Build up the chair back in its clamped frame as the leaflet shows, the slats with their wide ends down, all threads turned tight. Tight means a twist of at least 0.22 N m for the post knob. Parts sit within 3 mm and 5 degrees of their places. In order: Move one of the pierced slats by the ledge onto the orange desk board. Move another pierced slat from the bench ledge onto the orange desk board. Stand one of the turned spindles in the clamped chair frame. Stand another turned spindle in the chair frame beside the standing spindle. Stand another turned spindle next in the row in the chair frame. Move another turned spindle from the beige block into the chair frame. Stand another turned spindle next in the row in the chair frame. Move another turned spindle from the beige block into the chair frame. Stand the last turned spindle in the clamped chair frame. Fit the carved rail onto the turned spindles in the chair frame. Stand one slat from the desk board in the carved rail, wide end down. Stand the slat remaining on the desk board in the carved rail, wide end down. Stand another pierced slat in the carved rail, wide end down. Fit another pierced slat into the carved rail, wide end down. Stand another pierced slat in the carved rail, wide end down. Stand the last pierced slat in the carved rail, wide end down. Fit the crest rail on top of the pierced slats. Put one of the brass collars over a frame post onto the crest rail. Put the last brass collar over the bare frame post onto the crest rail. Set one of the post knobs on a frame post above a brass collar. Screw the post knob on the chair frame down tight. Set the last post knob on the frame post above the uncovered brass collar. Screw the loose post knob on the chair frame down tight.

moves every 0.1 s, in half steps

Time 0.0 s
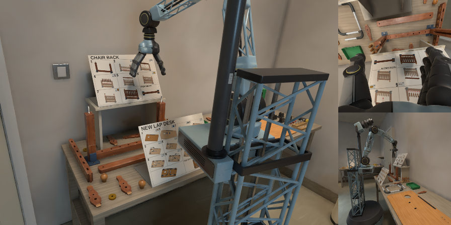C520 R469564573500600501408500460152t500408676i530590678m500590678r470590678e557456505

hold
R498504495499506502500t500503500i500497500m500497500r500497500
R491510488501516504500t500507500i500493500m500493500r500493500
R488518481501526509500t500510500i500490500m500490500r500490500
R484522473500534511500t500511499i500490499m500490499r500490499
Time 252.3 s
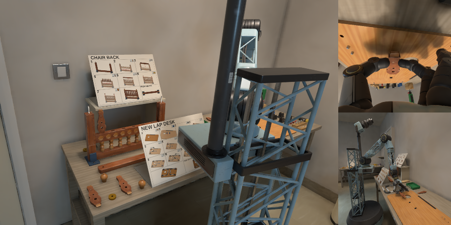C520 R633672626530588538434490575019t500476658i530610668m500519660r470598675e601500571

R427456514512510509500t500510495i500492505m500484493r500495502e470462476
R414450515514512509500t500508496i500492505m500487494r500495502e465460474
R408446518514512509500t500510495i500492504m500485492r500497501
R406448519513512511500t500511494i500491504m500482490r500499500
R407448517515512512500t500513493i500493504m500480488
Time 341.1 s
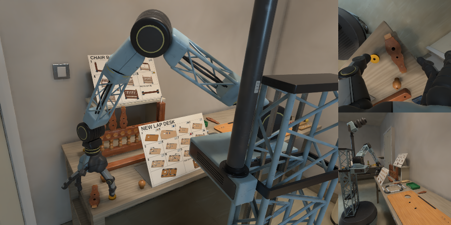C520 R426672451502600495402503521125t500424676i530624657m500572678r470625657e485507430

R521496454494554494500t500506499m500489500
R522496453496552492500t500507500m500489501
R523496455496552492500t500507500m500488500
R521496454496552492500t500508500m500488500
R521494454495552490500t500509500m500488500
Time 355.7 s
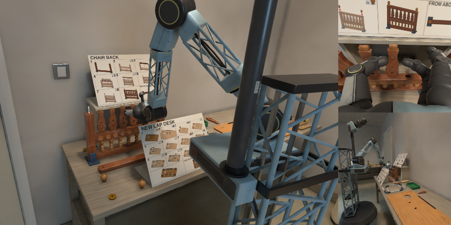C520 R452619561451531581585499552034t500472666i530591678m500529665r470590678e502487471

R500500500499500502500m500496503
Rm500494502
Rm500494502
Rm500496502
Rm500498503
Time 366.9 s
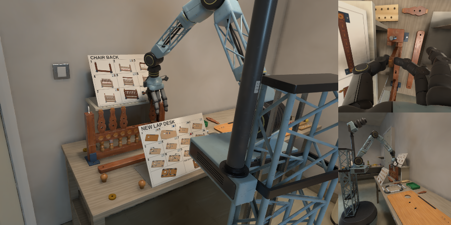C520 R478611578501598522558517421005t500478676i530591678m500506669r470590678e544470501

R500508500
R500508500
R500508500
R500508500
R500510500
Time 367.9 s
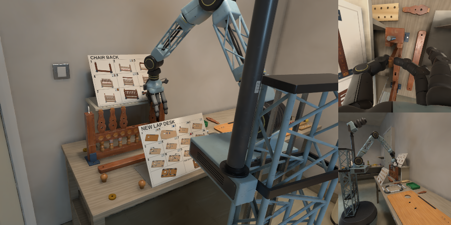C520 R478615578501597523558518421005t500478676i530591678m500506668r470590678e542472502

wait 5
Rt500513496m500489495
Rt500504499m500496499
Rt500499500m500501500
hold
Rm500501500
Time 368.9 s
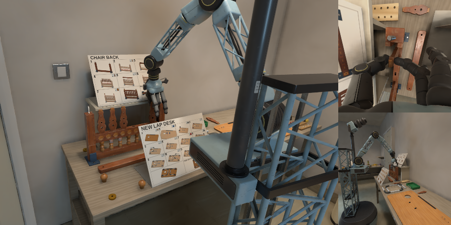C520 R478615578501597523558518421009t500476676i530591678m500508669r470590678e543472502

R502496501t500499500m500501500
R502478501t500496501i500502499m500502499r500502499
R499456502499502502500t500496501m500502499
R486438508505508510500
R475430516510516519500t500490500i500514493m500502497r500514494
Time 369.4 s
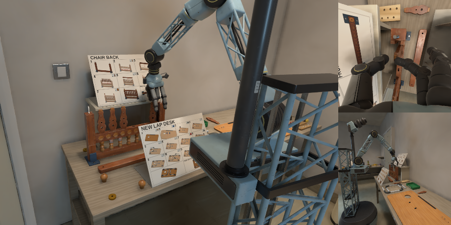C520 R476604579497597525554523419014t500472677i530593677m500510668r470592677e546469499

R463424525515524529500t500485500i500517491m500504495r500521489
R456420533519530537500t500483499i500522488m500507494r500517491
R454418534517532540500t500487499i500519487m500510495r500516489
R452418533516530544500i500514490m500511497r500514489
R451418535515528546500t500496498m500512499r500512491
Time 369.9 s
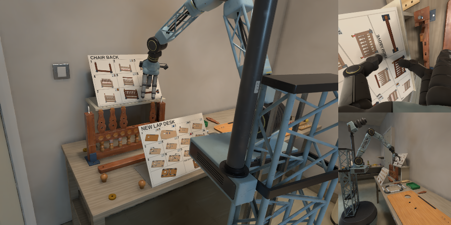C520 R463582588473586543517548414043t500454676i530619662m500521661r470619661e552462489

R451418535513528545500t500499497m500510500
R450420533511526546500t500500496i500504496m500506500r500503497
R451420535510524548500t500501495i500503497
R453420536509522550500t500501495r500501499
R452422533507522551500t500502495i500505496r500505496
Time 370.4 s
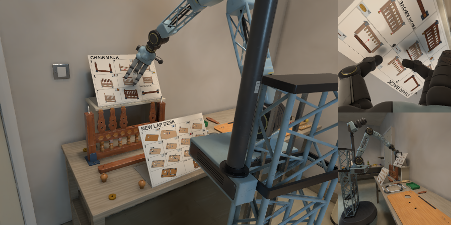C520 R449559598451565558473553419048t500456670i530621660m500528661r470621660e553460483

R456426533503520550500t500502496r500505496
R461432531499520551500t500502496i500503497
R473442528494520551500t500502496
R479454522489520549500t500502496
R492470516481520546500t500502496
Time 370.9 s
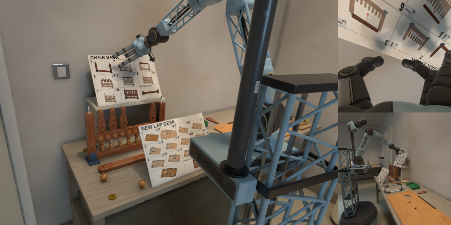C520 R440543605439543566439526426044t500460663i530625657m500528661r470624658e553460483

R506486513474518542500t500502496e535500532
R521504506469518538500t500502496e544498531
R534518500462520533500t500503497e546496525
R544534490458522527500t500503498e544496518
R552544485456522522500t500503499e542496513
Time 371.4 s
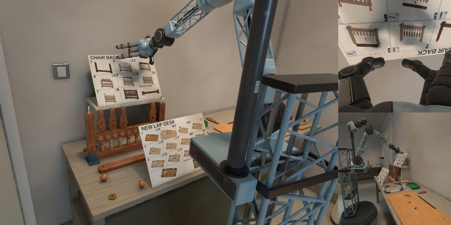C520 R449548605438546564423480439041t500464658i530625657m500528661r470624658e563459489

R559554483455522518500t500503499
R564558483455522513500t500503500
R564564481454524511500t500503500
R566564482454526511500t500503500
R564562481455530511500t500503500
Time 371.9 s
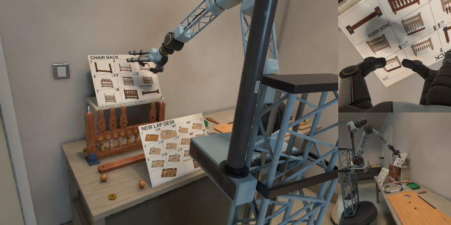C520 R466564600445563555417450474037t500468658i530625657m500528661r470624658e572459491

R566562482456532510500
R563562480457532508500
R564562483457532506500
R566562483458534504500
R566562483460536505500
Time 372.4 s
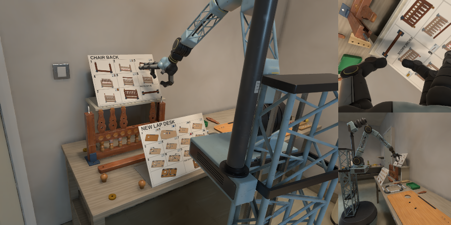C520 R484582595455579542421443522036t500469658i530625657m500528661r470624658e572458491

R564562481461538503500
R566562483461540501500
R564562483464540500500
R564564481465542498500
R566564482465542496500
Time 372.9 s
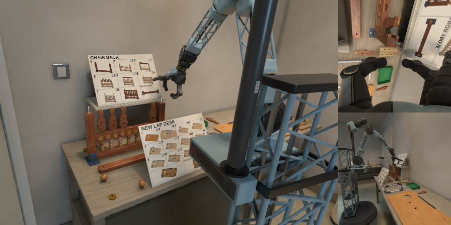C520 R502599590468590528440458568036t500469658i530625657m500528661r470624658e568460493

R564562483468542495500
R563564485470544493500
R564562483471546492500
R564564483471546492500e461520526
R564564483472546490500e459524530
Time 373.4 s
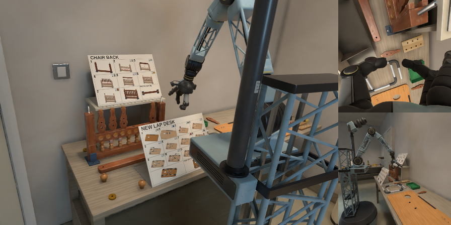C520 R520617585482598512474483595036t500469658i530625657m500528661r470624658e560464500

R561564484474546489500
R558564487476546485500
R550566493478546484500
R538570501479546482500
R529572508482546481500
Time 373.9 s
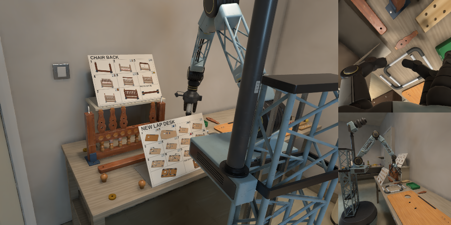C520 R534635582497600495518505598036t500469658i530625657m500528661r470624658e548475511

R520574516482548479500
R506578524484548479500e441578564
R497580533487546476500e463582574
R484582543490544475500e470590576
R471580549490544475500e471600574
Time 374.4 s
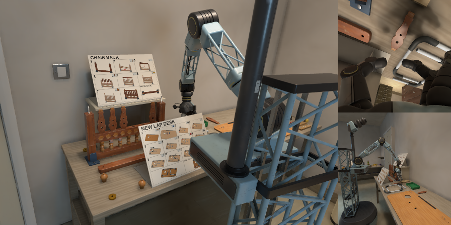C520 R534657591513597480560508580036t500469658i530625657m500528661r470624658e534497530

R463574550494538476500e459604560
R465564549497532480500e451600542
R465552543497526484500
R467546537498522487500
R476536530500516489500
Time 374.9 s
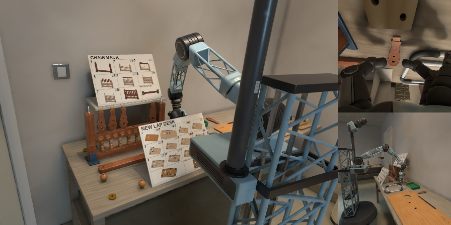C520 R525672602523593471580499560036t500469658i530625657m500528661r470624658e523523542

R482526521501512492500
R491514512
R497504503501502498500
R500500500
hold
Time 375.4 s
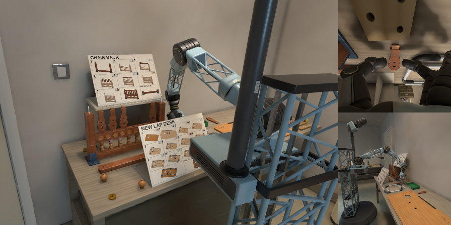C520 R523675604525592471582496557036t500469658i530625657m500528661r470624658e520530543

R502502501
R504516501
R504532499501500503500
R504538499
R506528502
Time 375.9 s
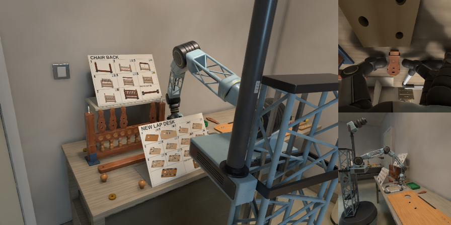C520 R524681605524593471582497557036t500469658i530625657m500528661r470624658e521533545

R504516501
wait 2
Ri500498502
Rt500501500m500498499r500501499
Rt500504500m500494499
Rt500508500m500491500
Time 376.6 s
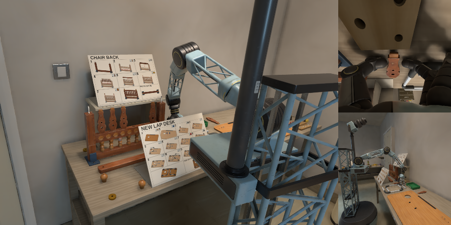C520 R524682605524593472582496557033t500470658i530626656m500527660r470623659e520535545

Rt500511500m500489500
Rt500510500i500499501m500495500
Rt500499499i500498502m500496498
Rt500504495i500494505m500485491r500499501
Rt500510492i500493506m500476485r500495504
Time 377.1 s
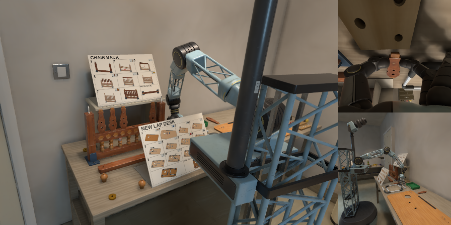C520 R524682605524593472582496557022t500475658i530626656m500521660r470622659e520534545

R501498498t500513492i500493506m500475485r500491507
R501482496499498502500t500516493i500493506m500476487r500491507
R505466491501498503500i500493506r500492506
R511458483505500504500t500514494i500492506m500477488r500492505
R517458472506500506500t500510495i500492506m500482491r500492505
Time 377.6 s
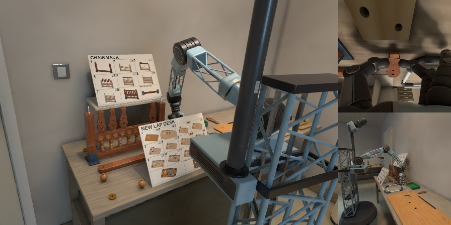C520 R526677603523594474582496557020t500476657i530618663m500519659r470611668e521527542

R521458467508500507500t500507497i500492506m500487494r500492505
R523454466509500505500i500492505m500488495r500492505
R524448458511498506500t500507497i500492505
R526440452514498507500i500492505
R520424450517498511500i500492505r500499500e509402422
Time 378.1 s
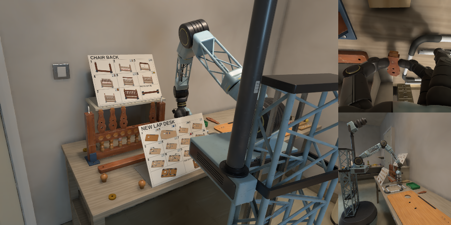C520 R532663593517597484581495558019t500475658i530605671m500518660r470600675e527505532

R507412451519500511500t500508496i500492504m500488494e495404402
R485406458521500512500t500510496i500495502m500485493e507406400
R471404468521498512500t500509496i500497501m500487494r500498501e525410409
R461406477519498511500i500496501r500497501e538418418
R450410484519500511500t500511495m500484492e539430423
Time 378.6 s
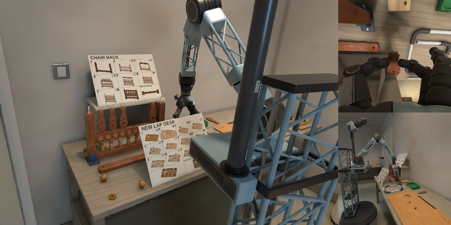C520 R527638583504600504581494558019t500476658i530597675m500518660r470598675e532480507

R444414490517500511500t500512494m500482490r500497501
R438416495517500512500t500514493m500479488r500498501
R437420496517500512500t500515492m500477486
R436420496517500511500t500517490m500474484
R432422494519498511500r500499500
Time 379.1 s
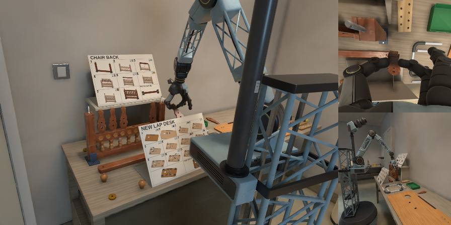C520 R510615582493597521582493557019t500476658i530594676m500518660r470595676e539467487

R429426491521498514500
R428430487524500517500
R424438481527500520500
R417450470532500524500
R417464465535498528500
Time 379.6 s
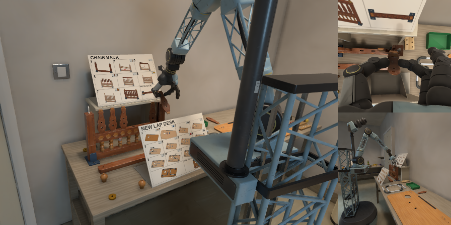C520 R489597577477587543583494556019t500476658i530594676m500518660r470594676e546459471

R421484459537498528500
R429500455537498528500
R434514453535498528500e476510496
R442522455533498527500e452520502
R442526455530498528500e430530504
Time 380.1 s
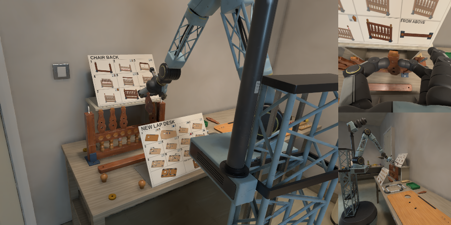C520 R469596566457560567583497556019t500476658i530594676m500518660r470594676e541460466

R441528457530498528500e411542506
R442532462531498526500e395556507
R451540478527500520500
R462542495519500513500
R480542501510500508500t500515491i500500501m500477486
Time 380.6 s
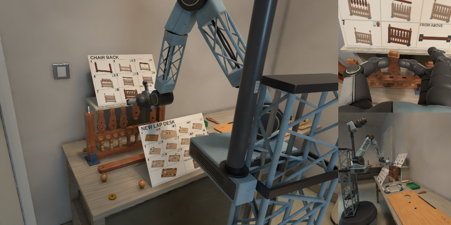C520 R454604558446533577582501557019t500476658i530594676m500518660r470594676e517474468

R497536501t500514492i500499501m500479488r500499501
R502520501t500510494i500496502m500485492r500496502
R500506500t500508496i500497501m500488494r500497501
Ri500499500r500499500
Ri500502499r500502499
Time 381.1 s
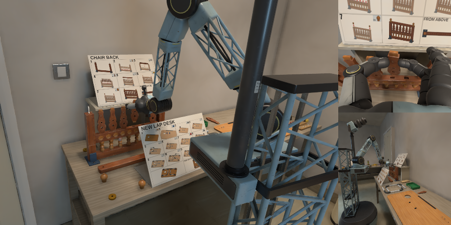C520 R454609558446531578582501557019t500476658i530591677m500518660r470591677e511478470

R499502502498496499500
R495506507491488495500
R493512512484482492500
R495510513484482492500t500509495i500501500m500487493r500501500
R496508511488484493500t500511494m500484492
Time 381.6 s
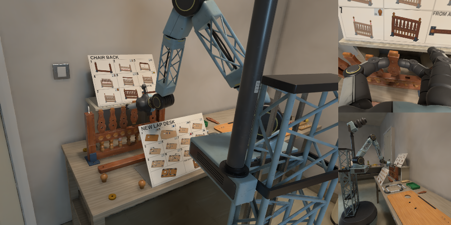C520 R452611560440540569576503565019t500476658i530594677m500518660r470594677e517476476

R496504505492490497500t500512493m500482490
R499500502496496499500t500514492m500479488
R501498498498498499500t500513493m500481489
Rt500509495i500497501m500486493r500497501
Rt500508495i500498501m500488494r500498501
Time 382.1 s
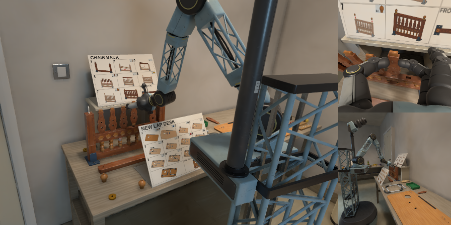C520 R452612560437544564573504569019t500476658i530594677m500518660r470594677e519475478

Ri500499500r500499500
R503502499i500501499r500501499
R503504499
R503508499
R500508500
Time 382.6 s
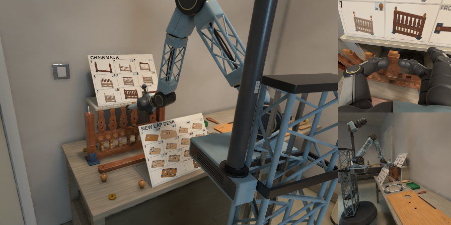C520 R452613560437544564573504569019t500476658i530594676m500518660r470594676e519475479

R499508502
R497508503
R497508503
R499508502
R499510502
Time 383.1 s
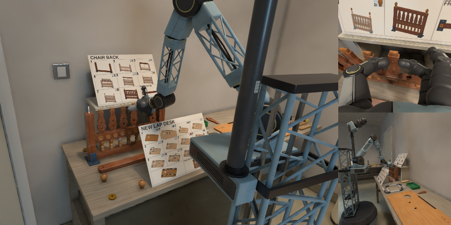C520 R451616561437544564573504569019t500476658i530594676m500518660r470594676e517477480

R499510502t500509495i500501500m500487493r500501500
R500510500t500511494m500484491e486508497
R503510499t500512493m500482490e487508495
R503510499t500514492m500479488e489510500
R500500500t500513493i500499500m500480489r500499500
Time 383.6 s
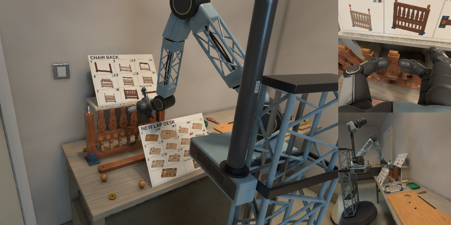C520 R451617561437543564573504569019t500476658i530595676m500518660r470595676e514479480

Rt500514492m500479488
hold
R502500501
Ri500501500r500501500
hold
Rt500505502i500497502m500492496r500497502
Rt500506508i500496502m500511503r500496502
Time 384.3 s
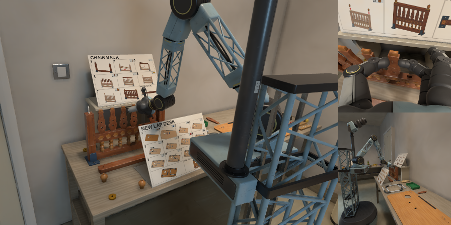C520 R451617561437544564573504569019t500476659i530594676m500518660r470594676e515479480

Rt500507508m500513505
Rt500507508
Rt500500504m500508504
Rt500495501m500503503
Rt500490498m500502503
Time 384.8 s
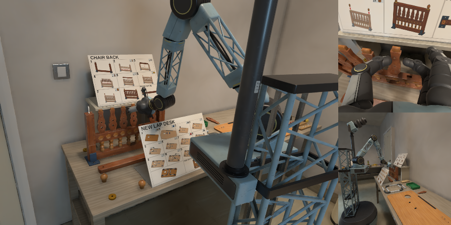C520 R451617561437544564573504569028t500480668i530591678m500531666r470591678e515479480

Rt500490498m500501503
Rt500495498m500500503
Rt500501499m500495503
Rt500503500m500494502
Rt500503501m500494502
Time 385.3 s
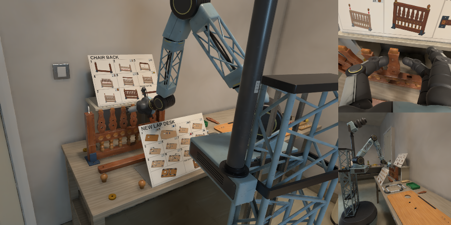C520 R451617561437544564573504569032t500474666i530591678m500529671r470591678e515479480

Rt500502502m500495503
Rt500500503
Rt500498504m500500503
Rt500496505m500503503
R511496487t500494505m500504503
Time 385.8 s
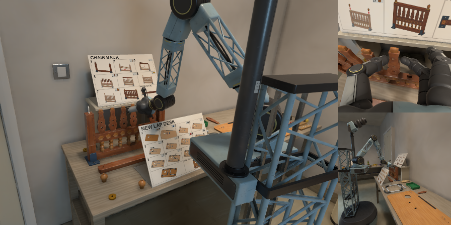C520 R451617561437544564573504569031t500472672i530591678m500527675r470591678e515479480

R526490469t500494504m500504503
R530480458490506503500t500495503
R526474458479512505500
R520468463466518507500
R515464465456522510500
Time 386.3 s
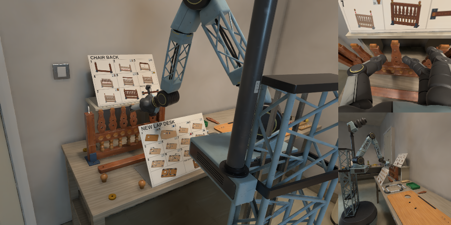C520 R458613551441551562578516561042t500465676i530591678m500531678r470591678e526469475

R512462468454526511500
R509464469454528509500
R506466472456530505500
R506468477457532506500
R501476485464528504500
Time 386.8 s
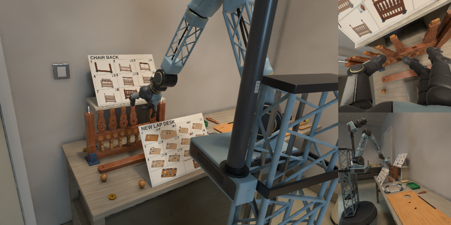C520 R461604543451570552587542525042t500465676i530591678m500531678r470591678e546459467

R499486496474522501500
R496492499478518501500
R498494499478518501500
R499494502480518501500
R497496503485516501500
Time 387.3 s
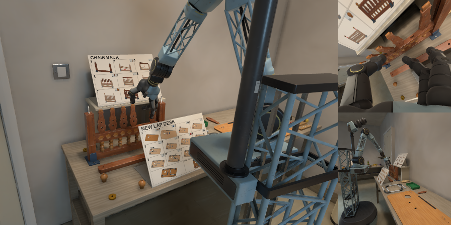C520 R461601542459580544589546498042t500465676i530591678m500531678r470591678e544458459

R495498507487514500500
R495500507487514500500
R495498507485516499500e460514464
R493500512481524499500e441526457
R485502522473534499500e419540460
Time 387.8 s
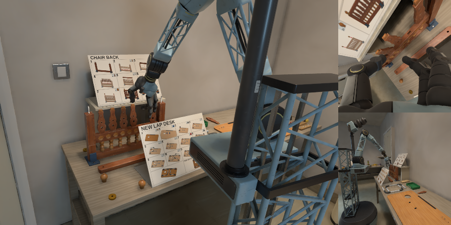C520 R460600544466586538586545477042t500465676i530591678m500531678r470591678e534462450

R481508534469540497500e404554471
R480510544470542495500e400562489
R482512544472542494500
R483512541475540493500
R483510534479534494500
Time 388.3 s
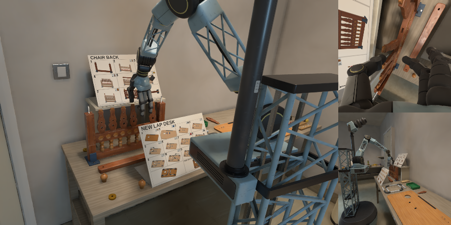C520 R455603554482595523570529435042t500465676i530591678m500531678r470591678e508478447

R487508529482528496500
R489506524487524495500
R491506520491518497500
R495504513494512498500
hold
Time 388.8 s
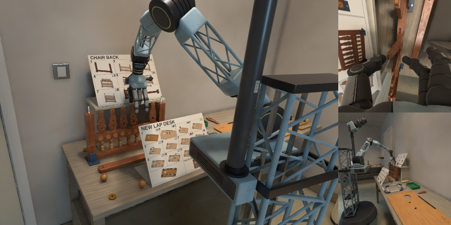C520 R452605560489598515556518419042t500465676i530591678m500531678r470591678e498488453

hold
hold
R498502499
R497518501
R496536501
